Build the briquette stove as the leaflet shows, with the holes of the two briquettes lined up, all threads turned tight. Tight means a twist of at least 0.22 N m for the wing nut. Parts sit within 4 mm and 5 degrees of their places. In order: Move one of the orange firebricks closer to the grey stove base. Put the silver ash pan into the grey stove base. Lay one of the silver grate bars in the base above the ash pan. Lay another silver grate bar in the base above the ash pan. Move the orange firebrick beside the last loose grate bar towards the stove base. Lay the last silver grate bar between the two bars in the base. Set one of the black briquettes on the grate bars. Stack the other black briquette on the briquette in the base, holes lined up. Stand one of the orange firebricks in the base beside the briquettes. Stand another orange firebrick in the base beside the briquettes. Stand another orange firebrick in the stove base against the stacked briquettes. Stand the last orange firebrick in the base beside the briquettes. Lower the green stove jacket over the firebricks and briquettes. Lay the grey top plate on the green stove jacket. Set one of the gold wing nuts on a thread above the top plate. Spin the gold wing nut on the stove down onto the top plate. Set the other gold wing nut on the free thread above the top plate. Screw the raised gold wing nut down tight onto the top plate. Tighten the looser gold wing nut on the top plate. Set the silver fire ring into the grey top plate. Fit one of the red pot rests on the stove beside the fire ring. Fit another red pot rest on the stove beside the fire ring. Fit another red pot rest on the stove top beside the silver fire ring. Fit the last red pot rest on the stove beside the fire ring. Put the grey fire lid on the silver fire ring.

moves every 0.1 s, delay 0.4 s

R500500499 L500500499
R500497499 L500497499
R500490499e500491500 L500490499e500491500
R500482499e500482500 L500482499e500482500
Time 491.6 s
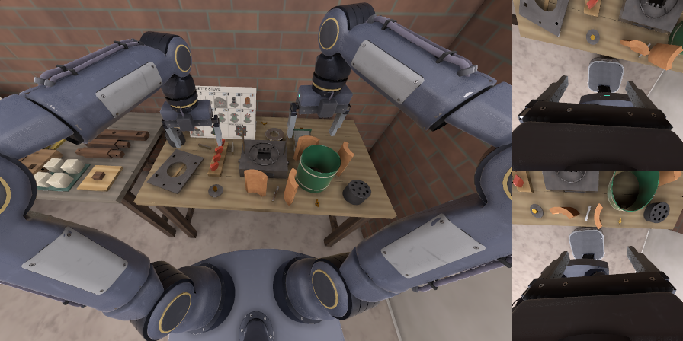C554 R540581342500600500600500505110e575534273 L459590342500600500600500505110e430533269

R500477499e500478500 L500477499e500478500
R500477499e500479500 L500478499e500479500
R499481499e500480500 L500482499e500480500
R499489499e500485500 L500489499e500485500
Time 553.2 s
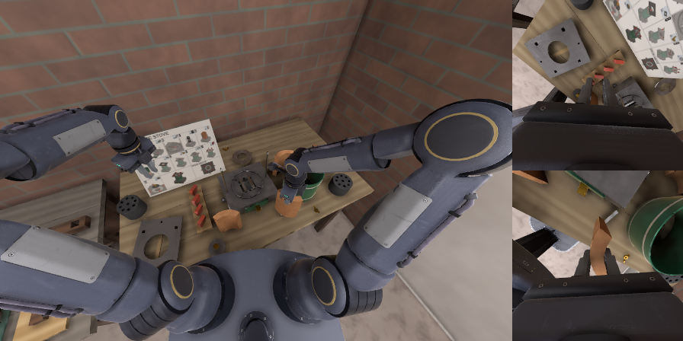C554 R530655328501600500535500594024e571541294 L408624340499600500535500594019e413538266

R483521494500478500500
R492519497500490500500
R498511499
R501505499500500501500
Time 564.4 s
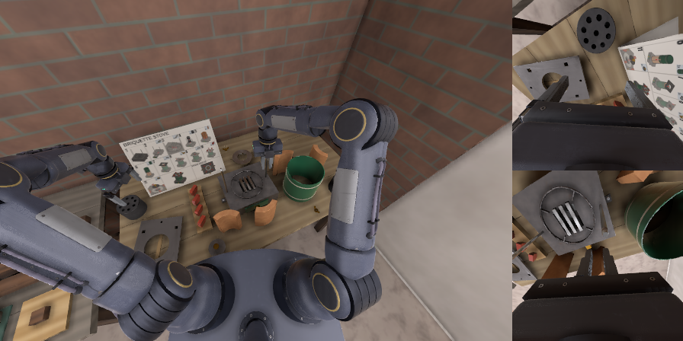C554 R519644362500599485600501509019e557550312 L366661340500600500510500600110e394557282

R556475491503511499500 L493521500500499501500
R558478489504512499500 L498509500
R558483487504512499500 L500501500
R557491484503511499500
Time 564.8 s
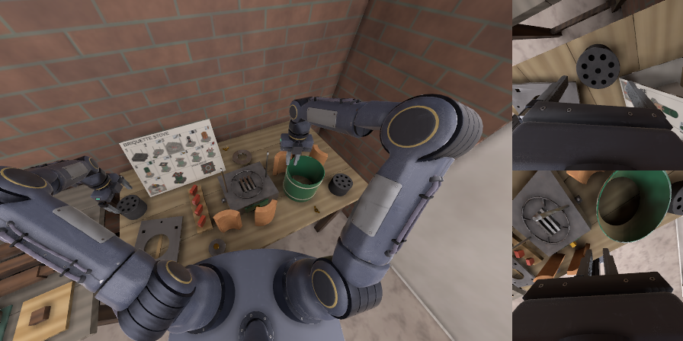C554 R543632359498600491600501492019e569542297 L352677340501600500500500600110e386571288

R552496485503510498500
R542498487502508498500
R527499491501505499500
hold
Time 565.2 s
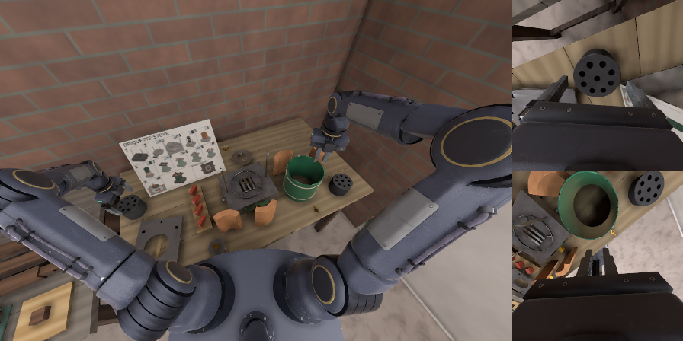C554 R568625353498600497597501474019e577537282 L351680340500600500500500600110e385573289

R502500499 L500500499
hold
R500500499
hold
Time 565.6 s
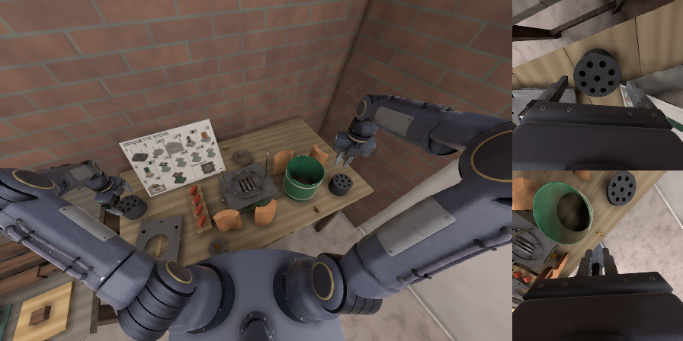C554 R580624349500600500594500466019e578537277 L351679340500600500500500600110e385573289

hold
R499500499
hold
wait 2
L500509499e495507499
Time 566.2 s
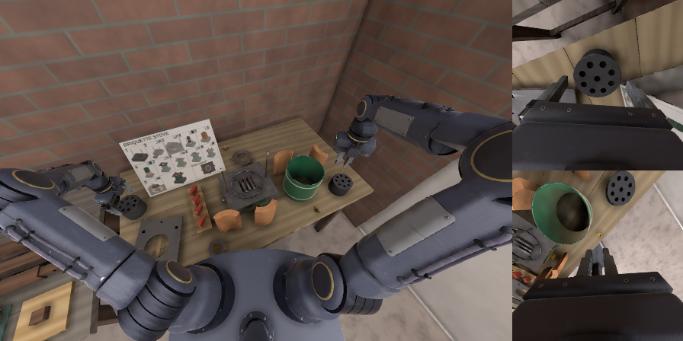C554 R580624349500600499594500466019e578537277 L351680340500600500500500600110e385573289

L500519499
L500524499501499500500
L500523500
R501500499 L500523499
L500521499
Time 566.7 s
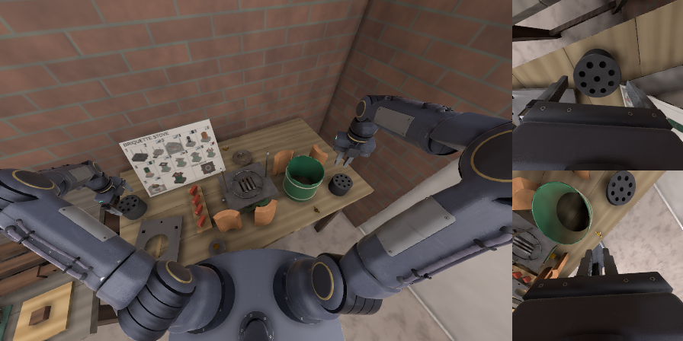C554 R580625349500600499594500466019e578537277 L351683340500600499500501600110e384576289

L500512499
L500503499
hold
L500499499500500500460
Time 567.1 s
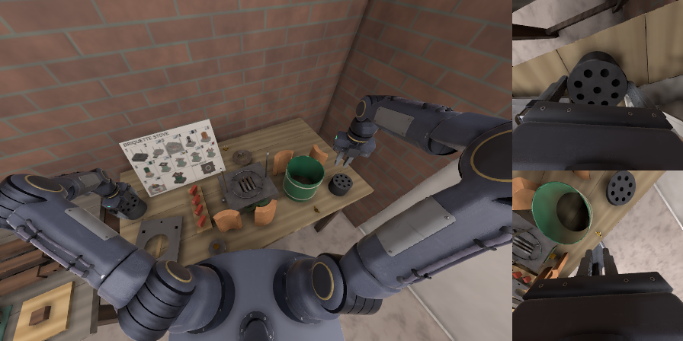C554 R580625349500600499594500466019e578537277 L351693340500600500499500600110e382582292

L500499499500500500460
L500499500500500500460
hold
L501500499500500500460
L501500499500500500490
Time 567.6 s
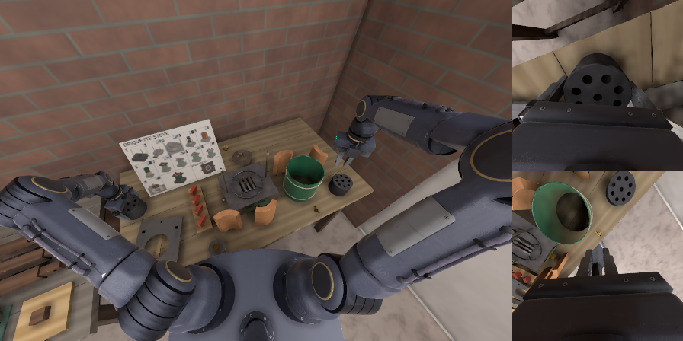C554 R580625349500600499594500466019e578537277 L351695340500600500499500600110e382583292

L501500499500500500490
L501500499500500500490
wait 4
L500486500
L503472500
L517460498
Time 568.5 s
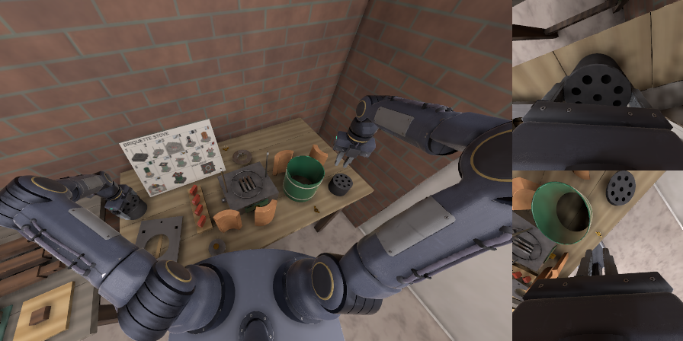C554 R580625349500600499594500466019e578537277 L351695340500600500499500600099e382583292

L535456495500501500500
R501500499 L548459494
L554468494500501500500
L560473493e524466488
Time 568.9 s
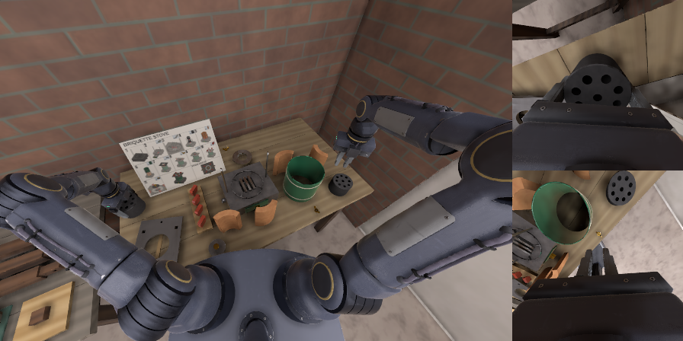C554 R580625349500600499594500466019e579537277 L354686339500600500499500600099e385575289

L561475492500501500500
L560476492
L560476493500501500500
L559477493500502500500
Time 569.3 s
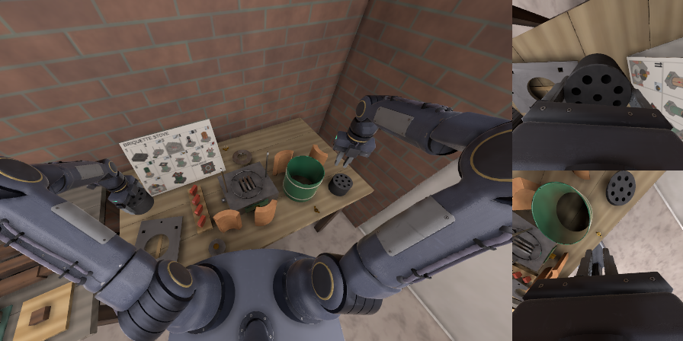C554 R580625349500600499594500466019e578537277 L377671337500600500500500600099e395557284

L561477493
L560477493500501499500
L559477493
L560477493
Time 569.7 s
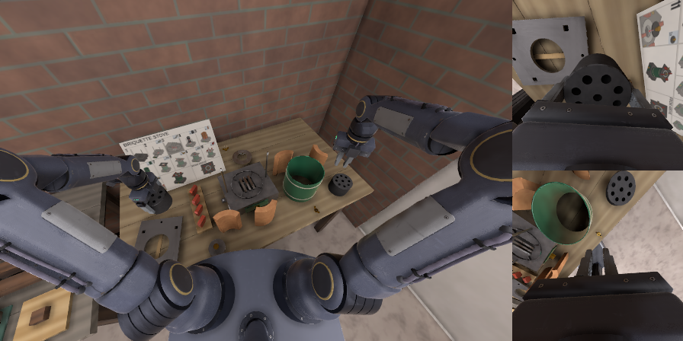C554 R580625349500600499594500466019e578537277 L400663334499600500502500600099e404548281

L559477493500501500500e512492493
L561477493e511494496
L561477494500501500500
L561480498500502499500
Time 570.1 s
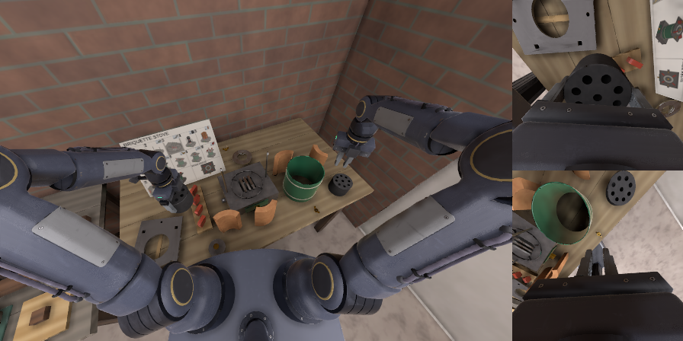C554 R580625349500600499594500466019e578537277 L429653330500600500503500600099e415540275

L560486504
L558496516
L553506528500501500500
L543517539500502500500
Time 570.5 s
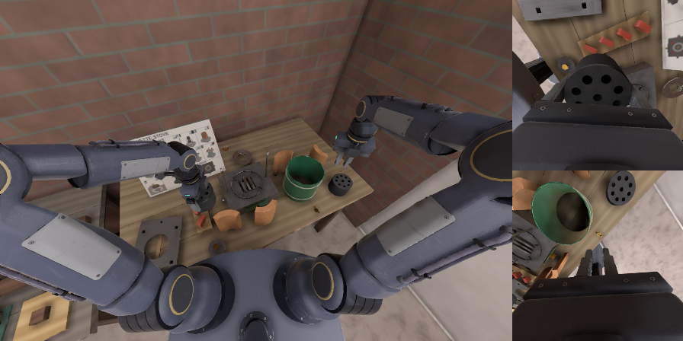C554 R580625349500600499594500466019e578537277 L455644328500600500505500600099e421537276

L532525545
L523530549501501499500
L518533551e519536545
L514533547501501499500
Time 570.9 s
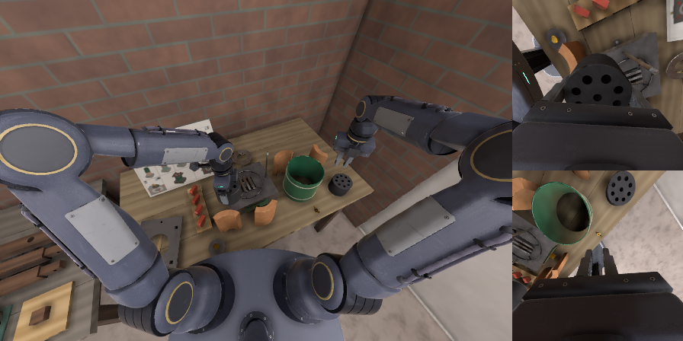C554 R580625349500600499594500466019e578537277 L476645336499600500507500600099e429540289

L512531542
L508528527
L502524511
L499514503
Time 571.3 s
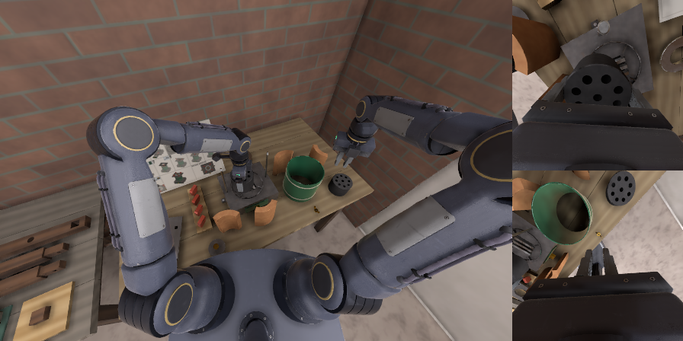C554 R580625349500600499594500466019e578537277 L488661359500600500508500600099e442558314

L498504501
hold
hold
hold
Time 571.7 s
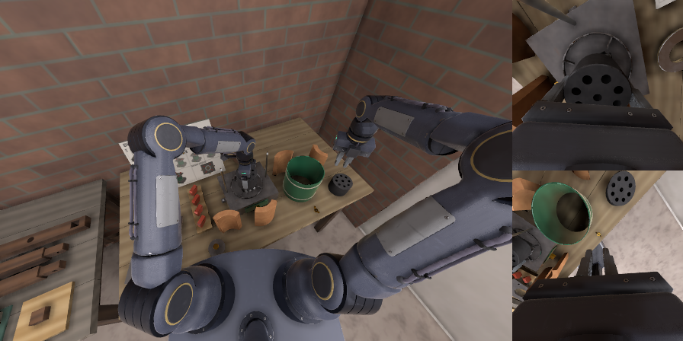C554 R580625349500600499594500466019e578537277 L490672366500600500509500600099e446566320

hold
L499500498500501500500
L499502497
L499504498
L499504499
L499502499
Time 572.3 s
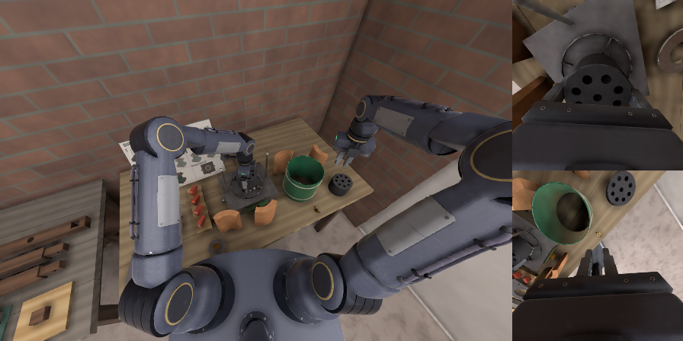C554 R580625349500600499594500466019e578537277 L490672367500600500509500600099e446567321

hold
hold
hold
hold
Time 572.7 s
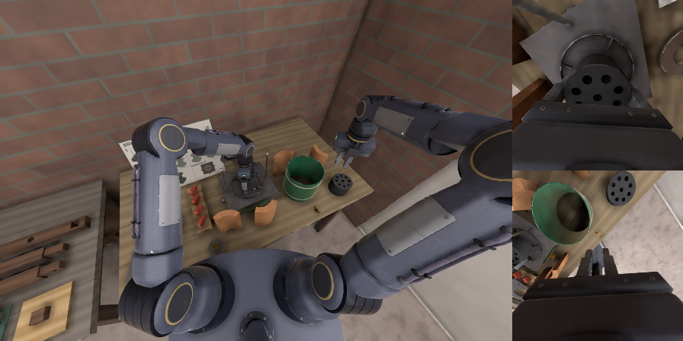C554 R580625349500600499594500466019e578537277 L490675367500600500509500600099e447568322

L500501498500500500511
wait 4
L499499499
R504505501501500500540 L499492499
R511516506501500500540 L500480499
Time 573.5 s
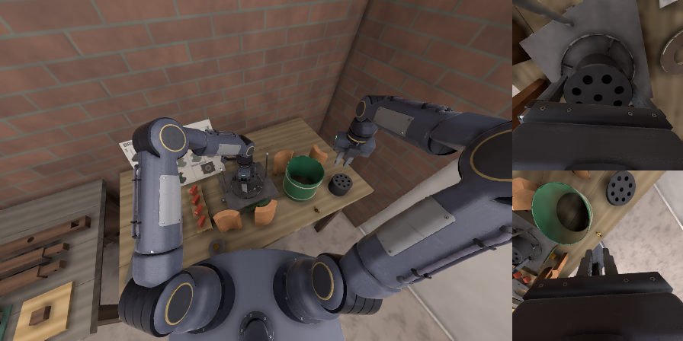C554 R580625349500600499594500466019e578537277 L490675366500600500509500600110e447568322

R519529511500500500540 L500469499e493486490
R526539516500500500540 L500463500500501500500e492485488
R531546519501500500540 L493458498500503500500e488481485
R532547519501499500540e515524535 L483456493500506500500e481478480
R532548519501499499540e517529535 L468461488500509500500e473478476
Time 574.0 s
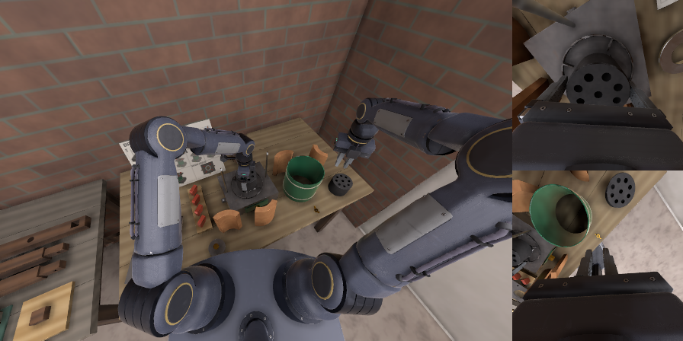C554 R582628351500600500594500466021e579537279 L490671366500600500509500600110e446566321

R532548519501500499540 L456473484500510500500e467480473
R531547520501500500527 L449479482500509500500e466482471
R530547519501499500500 L447481481500509500500e467484469
R524543515 L446482481499509501500e470486467
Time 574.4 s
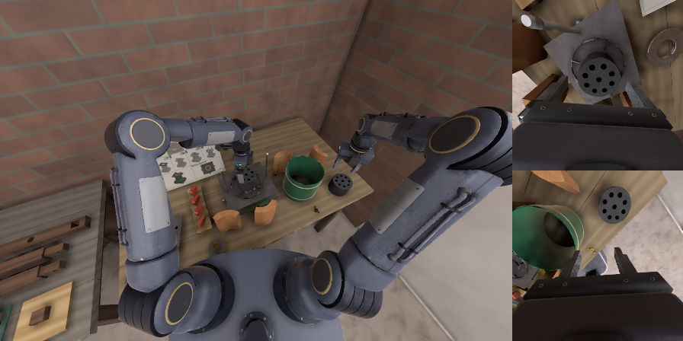C554 R597650360499600500594500467076e585549298 L484651365500600501516499599110e437555311

R514535508 L446482481499509501500
R506522504 L447482481500509500500
R501510501 L446482481500509500500
R500502500 L446482481499509500500
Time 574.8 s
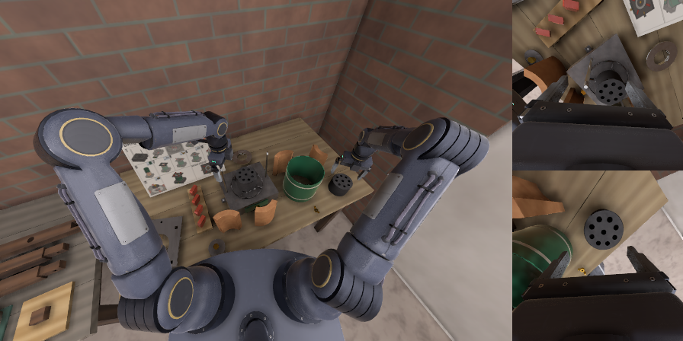C554 R610672368499600500595501468110e592566311 L462642358500600501530499595110e422548297

L447482482499509501500
L447482482500508501500
L449482482500508500500
L456484484500508500500
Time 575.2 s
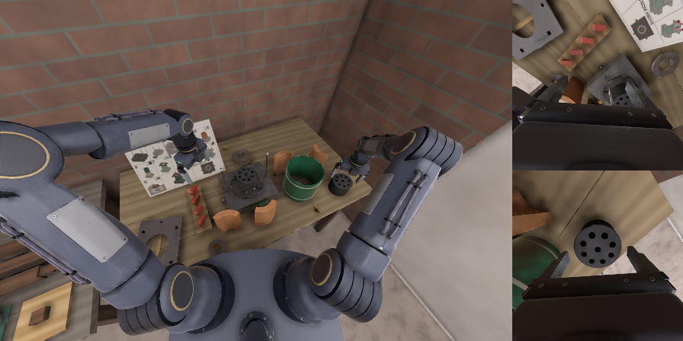C554 R613680370500600500595500468110e594570313 L439634350500600501543499590110e414542281

L466488488500506501500
L478493492500504501500
L490497496
hold
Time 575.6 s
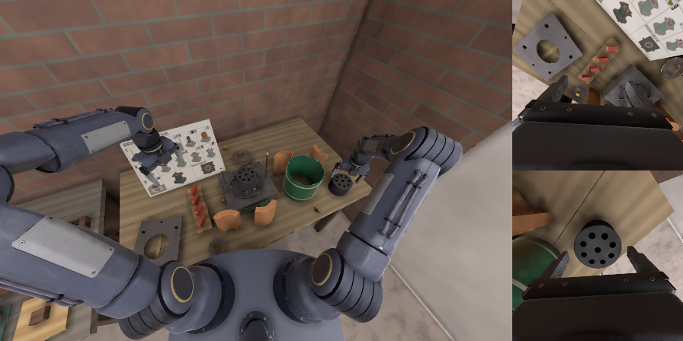C554 R613680370500600501595500468110e594570314 L416626343500600501554499584110e412539269

hold
R500509499
R500519499
R500523499
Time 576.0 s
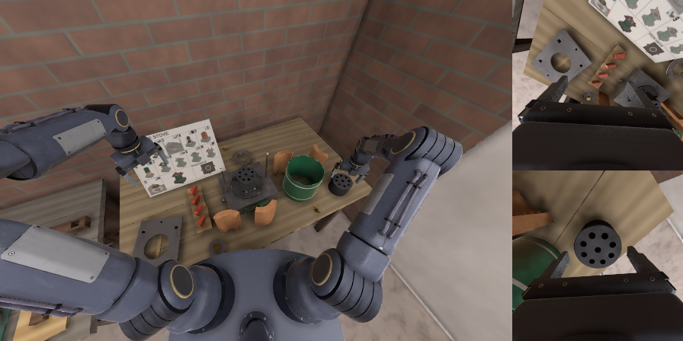C554 R613680370500600501595500468110e594570313 L408624340500600501559500581110e412539266

R500523500
R500523500499499500500
R501521499
R501512499
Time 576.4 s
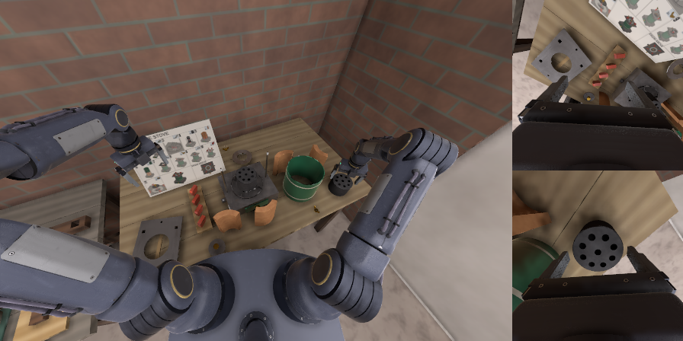C554 R613684370500600500595500468110e594572315 L408624340499600501558500581110e412539266

R500504499
hold
R499499499500500500460
R500499499500500500460
